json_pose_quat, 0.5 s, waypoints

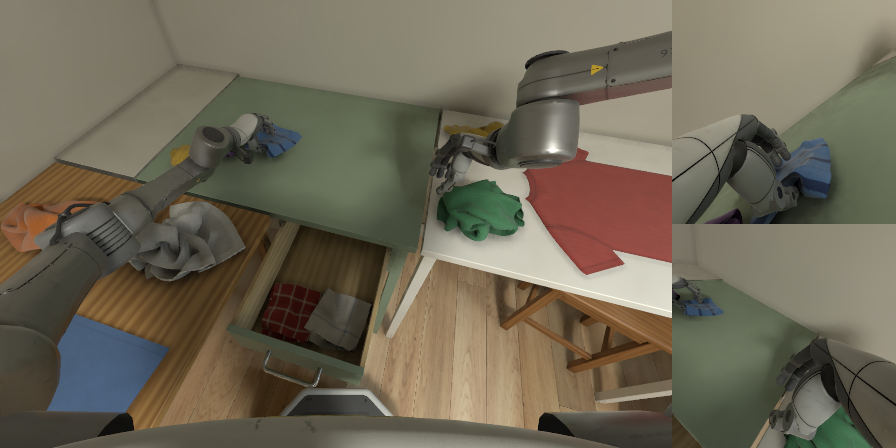R 571 -221 939, 2 26 -97, 100 -9 0, 34, tips 14 25 134, 25 76 135, 7 76 135, -11 76 132. L 875 216 808, 48 -20 -86, -79 32 -52, 37, tips 14 -25 134, 25 -78 135, 6 -78 135, -11 -78 131. Base. Head 0 53. Camera 129 0 1379, 59 0 -80, 0 -100 0
{"right": {"position": [0.571, -0.221, 0.939], "rotation": [0.088, -0.730, -0.671, -0.096], "gripper": 0.034, "thumb": [0.014, 0.025, 0.134], "index": [0.025, 0.076, 0.135], "middle": [0.007, 0.076, 0.135], "ring": [-0.011, 0.076, 0.132]}, "left": {"position": [0.875, 0.216, 0.808], "rotation": [0.147, -0.536, 0.800, -0.224], "gripper": 0.037, "thumb": [0.014, -0.025, 0.134], "index": [0.025, -0.078, 0.135], "middle": [0.006, -0.078, 0.135], "ring": [-0.011, -0.078, 0.131]}, "base": [0.000, 0.000, 0.000], "head": [0.000, 0.930]}

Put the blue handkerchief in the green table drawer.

{"right": {"position": [0.572, -0.221, 0.939], "rotation": [0.089, -0.730, -0.670, -0.097], "thumb": [0.014, 0.026, 0.134], "middle": [0.007, 0.077, 0.136]}, "left": {"position": [0.878, 0.214, 0.808], "rotation": [0.148, -0.537, 0.800, -0.225], "gripper": 0.030, "thumb": [0.015, -0.030, 0.134], "index": [0.025, -0.075, 0.136], "middle": [0.006, -0.074, 0.136], "ring": [-0.011, -0.073, 0.131]}, "head": [0.001, 0.931]}
